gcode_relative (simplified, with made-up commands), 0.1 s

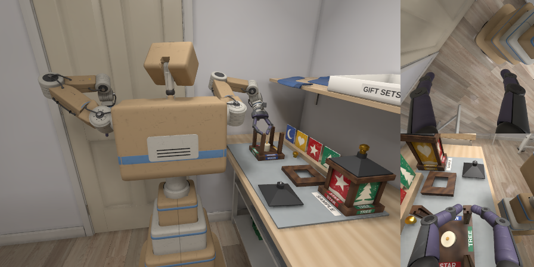R 120 -471 163, -78 7 -62, 6 100 4, 15, tips 0 -17 144, 0 14 144. L 274 331 128, -1 0 -100, -72 -70 1, 126, tips 0 75 146, 0 -74 147. Base. Camera -814 -12 543, 93 -12 -36, -13 -99 -1

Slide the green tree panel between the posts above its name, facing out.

T1 G91 G1 X-10.2 Y-12.8 Z8.5 A-0.2 B2.9 C-0.8 S13.8
T1 M100 (thumb) 0.0 -12.1 5.3
T1 M100 (index) 0.0 18.6 7.9
